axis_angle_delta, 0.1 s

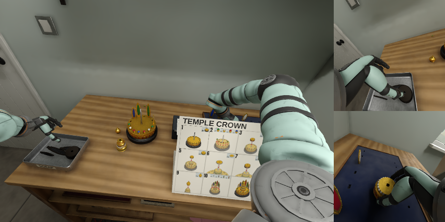R 356 -675 55, 13 -35 -93, -94 -35 0, 35, tips 13 6 105, 13 71 106, 5 37 59. L 655 56 150, -6 -37 -93, -98 17 0, 46, tips 13 1 104, 13 -80 105, 5 -37 62. Base. Head -35 35. Camera 116 -54 593, 61 -47 -64, -57 -82 5

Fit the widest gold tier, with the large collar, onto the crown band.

right position: 1.7 3.0 3.3; rotation: 0.04 0.03 1.00 2.1; gripper: 1.9; thumb: 0.0 1.0 -0.1; index: 0.1 -0.8 0.0; middle: 0.0 0.0 -0.3
left position: -0.1 0.1 0.0; rotation: -0.93 -0.37 0.00 0.1; gripper: 4.7; thumb: 0.0 0.0 0.0; index: 0.0 0.0 0.0; middle: 0.0 0.0 0.0
base: 0.0 0.0 0.0
